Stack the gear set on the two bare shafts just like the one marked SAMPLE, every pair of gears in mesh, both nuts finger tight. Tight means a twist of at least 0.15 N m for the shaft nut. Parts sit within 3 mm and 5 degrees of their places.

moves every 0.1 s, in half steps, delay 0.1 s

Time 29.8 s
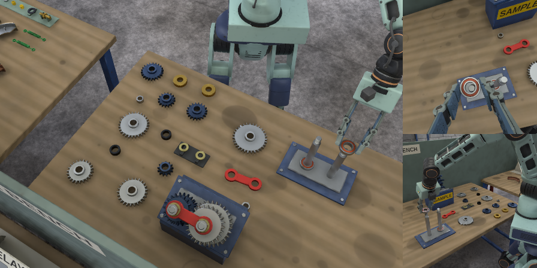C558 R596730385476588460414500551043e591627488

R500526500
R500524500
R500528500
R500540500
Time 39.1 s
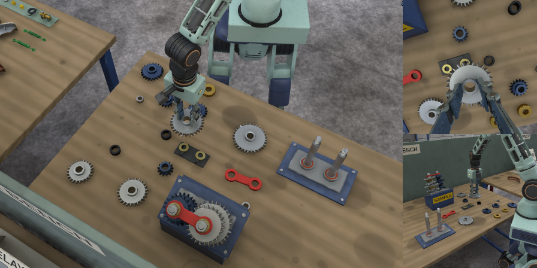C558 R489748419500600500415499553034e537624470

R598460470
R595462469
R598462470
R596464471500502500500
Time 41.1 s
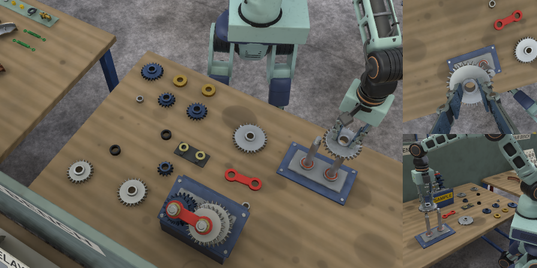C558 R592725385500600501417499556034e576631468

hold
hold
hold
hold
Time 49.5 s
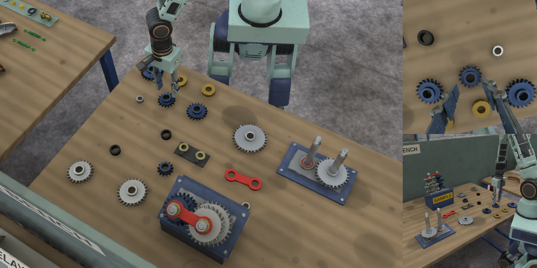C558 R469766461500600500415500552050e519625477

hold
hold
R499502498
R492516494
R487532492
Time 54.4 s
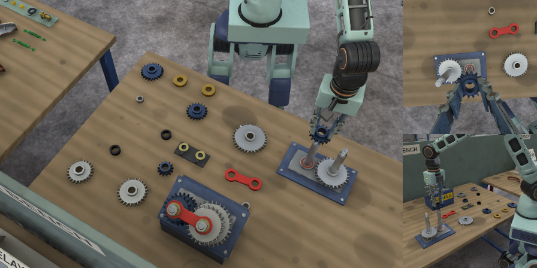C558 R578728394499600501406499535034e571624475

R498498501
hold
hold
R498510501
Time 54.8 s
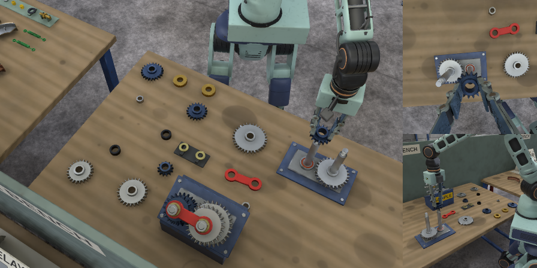C558 R578728394500600500406500535034e570624475

R498522501
R498526501
R500526500
R500526500
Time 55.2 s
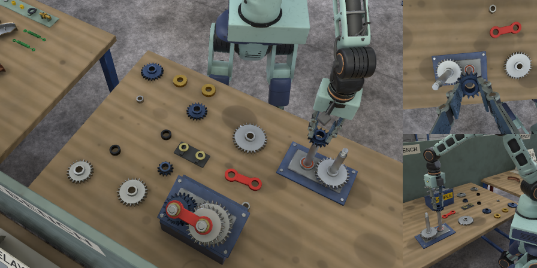C558 R578733394500600500406500535034e571625473

R500528500
R500542500
R500558500
R500576500
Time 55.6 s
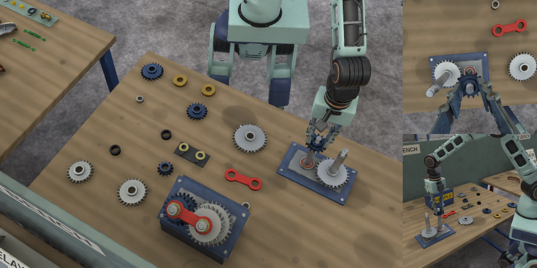C558 R578743394500600500406500535034e572628469

R500586500
R500582500
R498572501
R500554500
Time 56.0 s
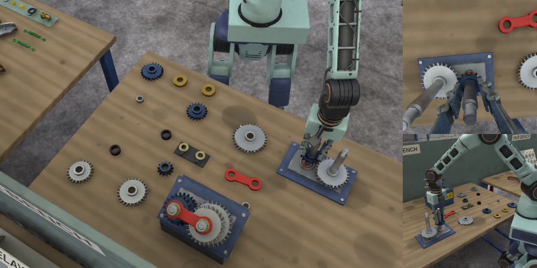C558 R578761394500600501406499535034e575635462

R500534500
R498520501
R498514501
hold
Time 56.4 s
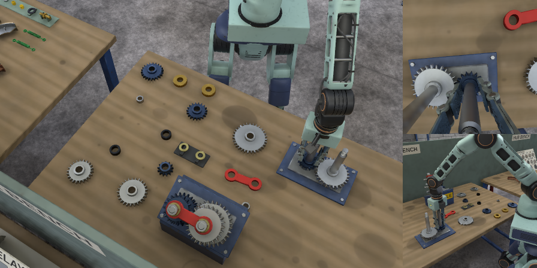C558 R578767394500600500406500535034e575638459

hold
hold
R500500500
R500502500
R500506500
R500498500
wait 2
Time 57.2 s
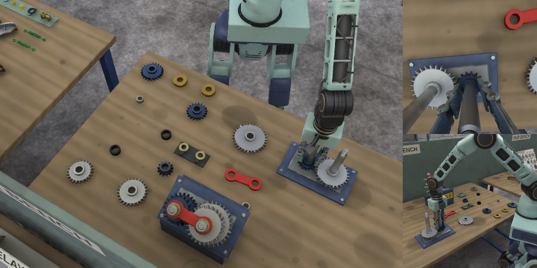C558 R578767394500600500406500535034e575638459

hold
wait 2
R500500500500500500515
R500500500500500500512
hold
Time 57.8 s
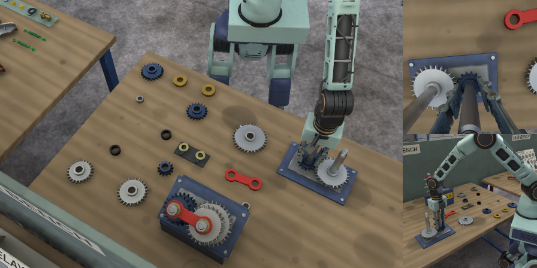C558 R578767394500600500406500535044e575638459

hold
hold
R500488513
R500474532
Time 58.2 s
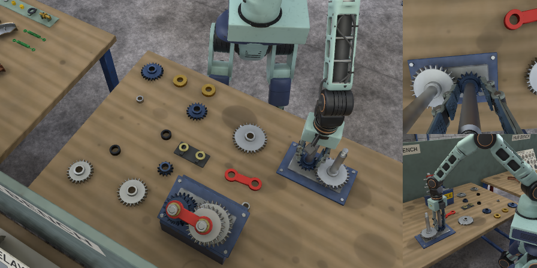C558 R578766395500600500406500534046e575637460

R499474559501502497500
R499486583503504497500
R497496596506506498500
R494500599506506500500
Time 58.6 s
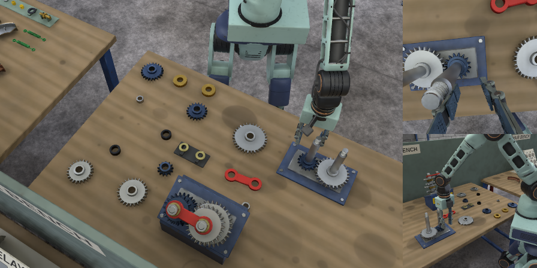C558 R578763409501600501407501536046e573630467

R480502594506504498500
R463502589506504498520
R444502583506506498500
R436502571506506498500
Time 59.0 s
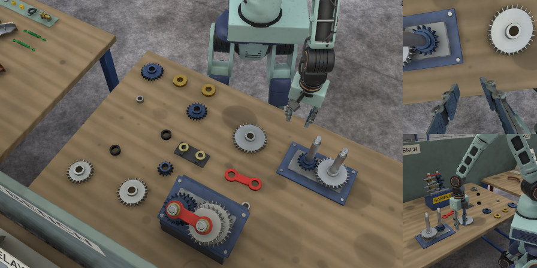C558 R570763431503600504409501541058e567621479

R425502564508506497500
R417502559508506497500
R412502552506506498500
R412504545506504500500
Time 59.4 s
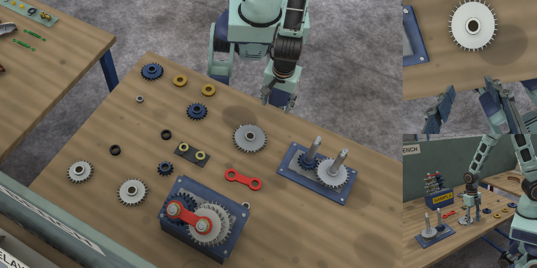C558 R555763443506600508410502544066e559618482

R411504542506504500500
R410502540506506500500
R408502540506506500500
R408502540504504499500
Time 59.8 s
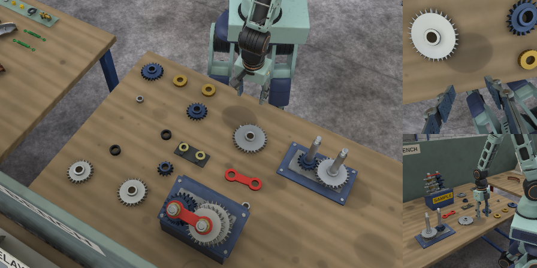C558 R535764453508599511412501548066e550617482

R410504540504504499500
R411506543504504501500
R421510542504504501500
R434512542
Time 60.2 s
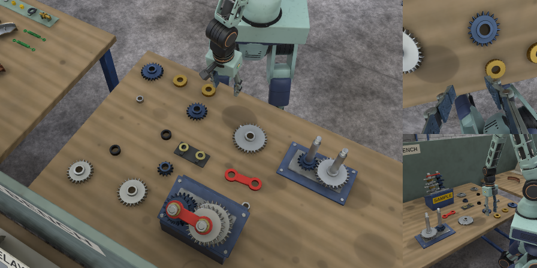C558 R514765463510599514414502551066e538618481

R446512540
R459512535
R474508524
hold
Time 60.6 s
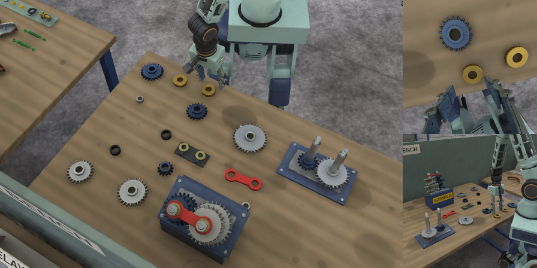C558 R505768471510598514414501551066e532620480

hold
hold
hold
R495518498501500502500e497514473
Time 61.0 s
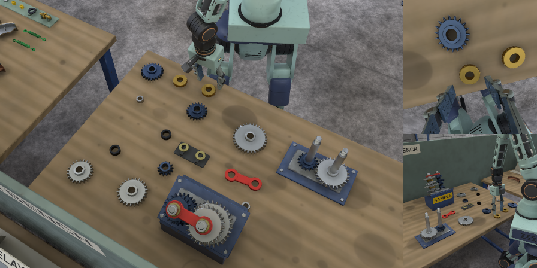C558 R505768471510598514414501551066e533620480

R492536494e486526458
R494542494
R497536499
R498524501
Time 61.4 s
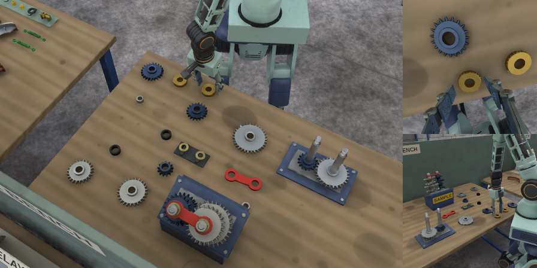C558 R504776470509598515414500551066e529625471

R500512500
R500506500
R500502500
hold
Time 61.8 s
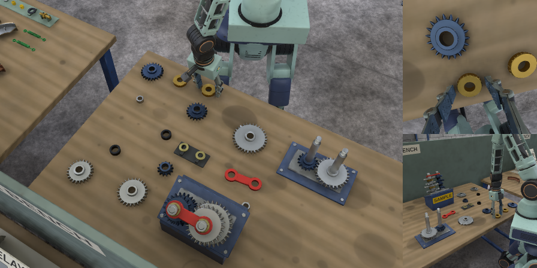C558 R504778470509599515414500551066e527626470

R500500500500500500472
hold
hold
hold
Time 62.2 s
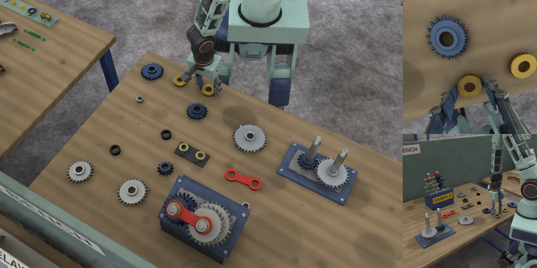C558 R504778470509598515414500551050e527626470

hold
hold
hold
hold
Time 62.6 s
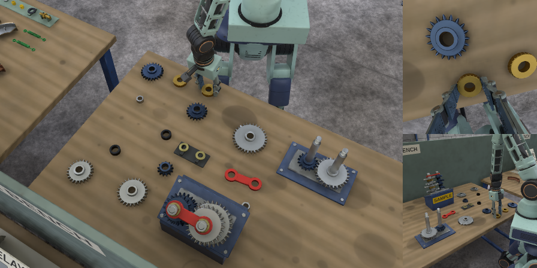C558 R504778470509598515414500551049e527626470

R512474492
R524450479
R544440462
R558442446
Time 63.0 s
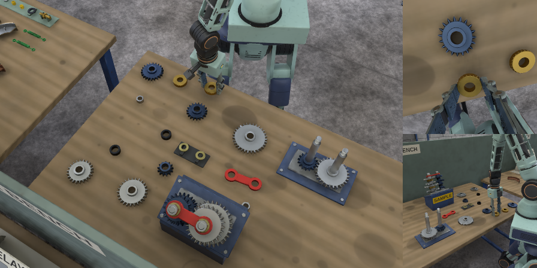C558 R507771467509599514414500551049e532623474

R565442437
R569444436
R568446438
R569446436
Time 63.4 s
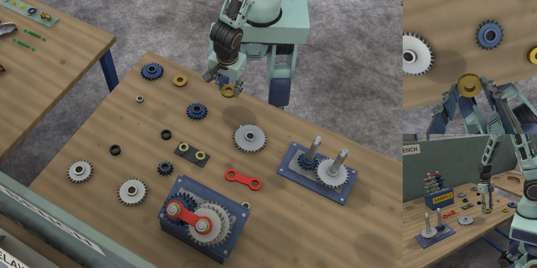C558 R522758453508599515414499551049e545617482

R569448436
R569450436
R571452435
R571454435
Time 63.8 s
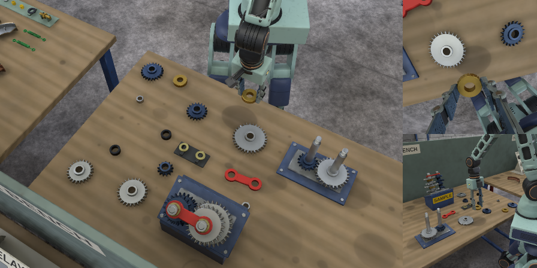C558 R539745437508599515414499551049e552615487

R572456433
R573458430
R575462430
R572466433
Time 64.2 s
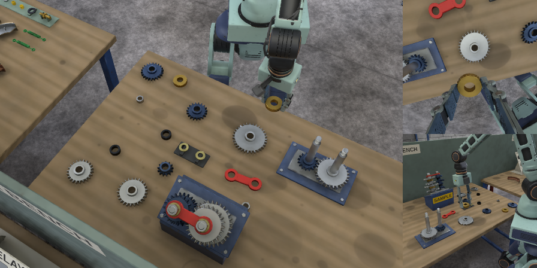C558 R554736422508599515414499551049e557617484

R575466430499500498500
R575468430
R577470429
R577472429
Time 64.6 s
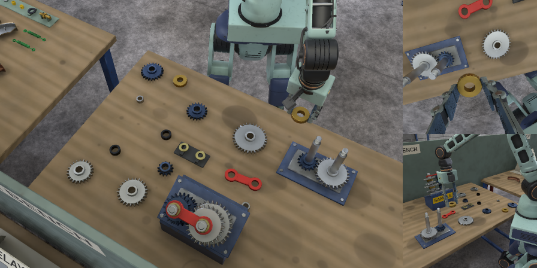C558 R569730408508598515414499551049e562621478

R577476429
R574484432e539542453
R565500437
R558514446
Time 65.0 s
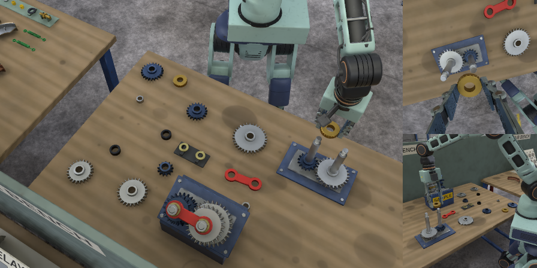C558 R587726392508598515414499551049e571631465

R548524456
R535526467
R519516481
hold
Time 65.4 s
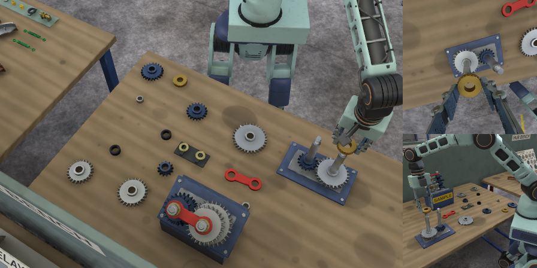C558 R595731384508598515414499551049e575638458

hold
hold
R498512501
R498524501
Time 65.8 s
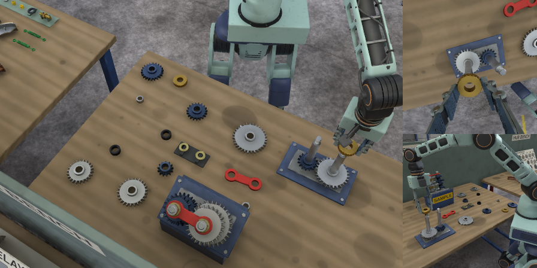C558 R595732384509599514414500552049e575639458

R500528500
R500526500
R500526500
R500528500
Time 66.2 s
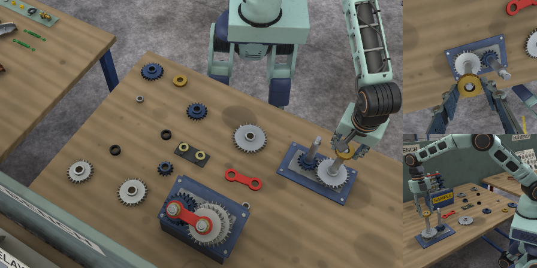C558 R595738384509599515414500552049e575641456

R500540500
R500556500
R499574498
R499584498
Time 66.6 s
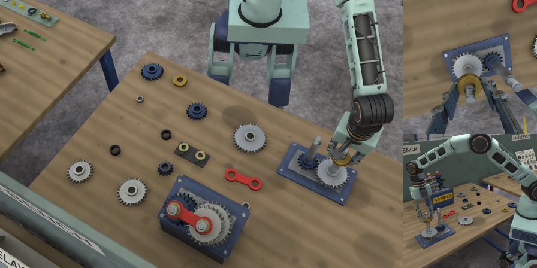C558 R595750384509599515414500551049e577645453

R500578500
R500560500
R500536500
R500520500
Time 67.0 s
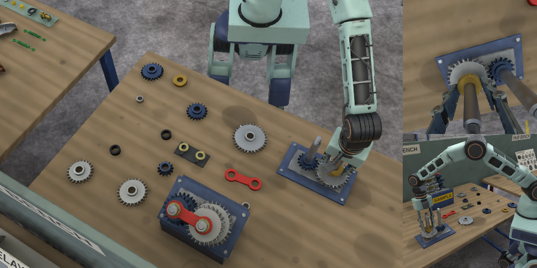C558 R595763384509598515414500551049e578650449

hold
hold
R500502500500500500514
R500496500500500500513
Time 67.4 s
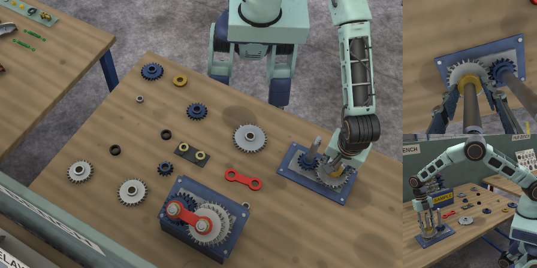C558 R595764384509599515414500551049e578651449

R500470500
R501438502
R501414502
R498402501
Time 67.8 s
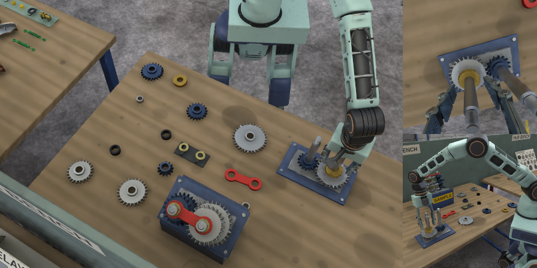C558 R595755384509599515414500552062e577648451

R496396499
R486400503500500500489
R458424506
R427448510499500503500e474466524
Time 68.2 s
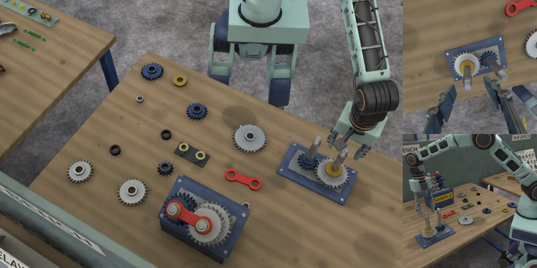C558 R593734384509599514414501551059e574639457

R407476513e472470522
R402498517498500501500
R398514518499500503500
R398520523497500503500
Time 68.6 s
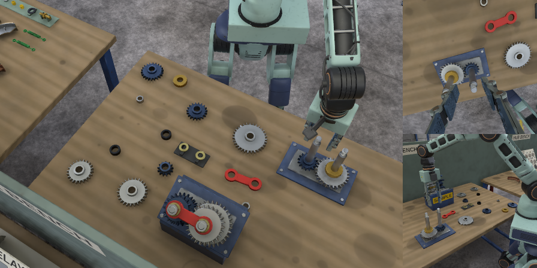C558 R572730388508599512414501552051e567632462

R401524526
R402526528499500503500
R406530528497500503500
R409532530495500504500
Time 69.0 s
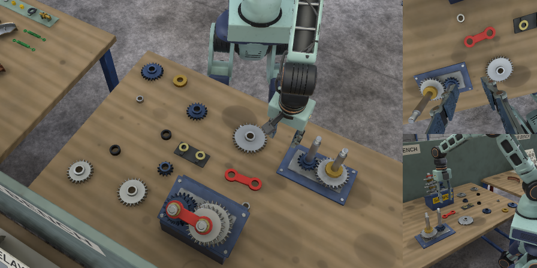C558 R550735394507599510414500552051e559628465

R406532535495500504500
R406534535497500503500
R410536533497500503500
R408538534497500503500
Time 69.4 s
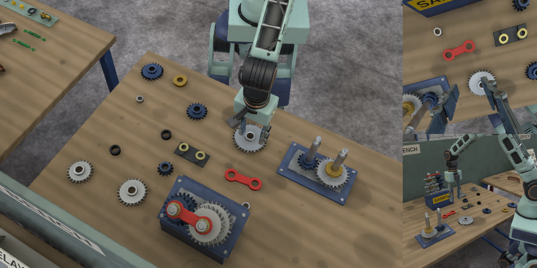C558 R530743401505600507414501551051e552626467

R412536535497500503500
R411538535497500503500
R409540536495500504500
R409538536
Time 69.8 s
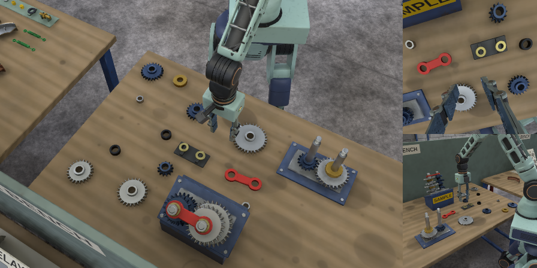C558 R510751409503600504414501551051e544627466

R411536537497500503500e464514487
R411538535497500503500
R412538535495500504500
R409536536
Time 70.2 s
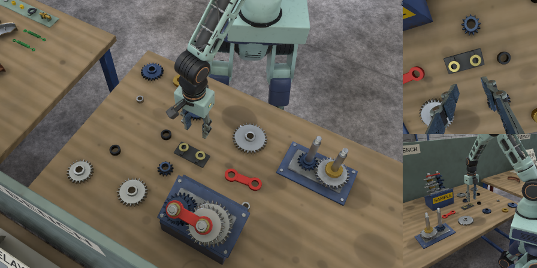C558 R488761418502600501414501551051e532630463

R416530531497502503500
R426526526
R440520521
R453514516
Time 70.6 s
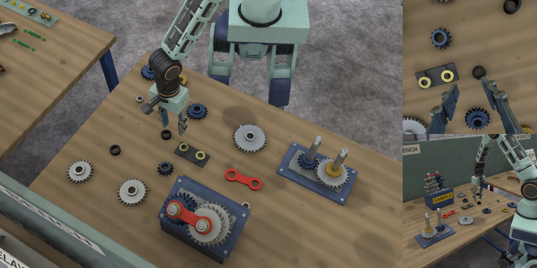C558 R473766424501600500415501552051e524634462

R472508510
hold
hold
hold
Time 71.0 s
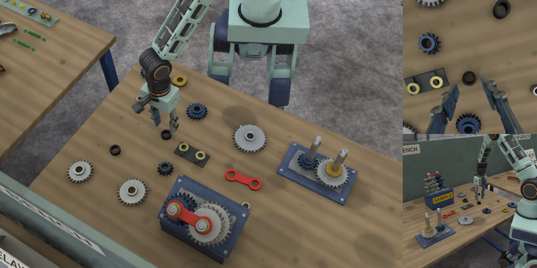C558 R468768425501600500415501552051e519636462

R498520494
R497538491
R498544494
R499538498
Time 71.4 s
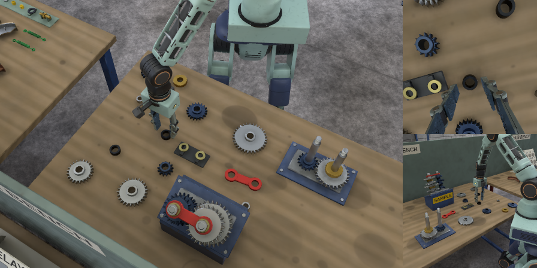C558 R468774424500600500414500552051e517640459

R500524500
R500514500
hold
hold
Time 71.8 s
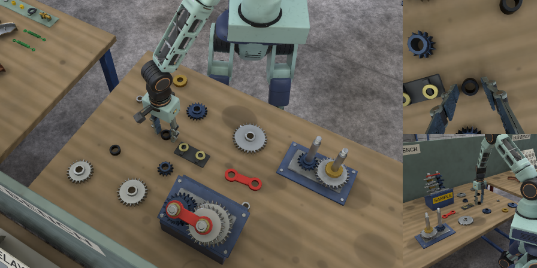C558 R468778424500600500415500552051e516642457

R500500500
R500500500500500500473
hold
hold
hold
